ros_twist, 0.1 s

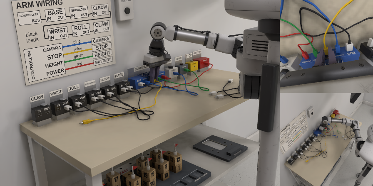R 788 -79 52, 18 1 -98, -1 100 1, 13. Base. Camera -255 920 460, 72 -63 -31, -67 -74 -6

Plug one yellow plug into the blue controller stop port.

twist: {linear: {x: 0.011, y: -0.003, z: 0.001}, angular: {x: 0.00, y: 0.00, z: 0.00}}
gripper: {position: 0.000}
cmd_vel: {linear: {x: 0.000, y: 0.000}, angular: {z: 0.00}}
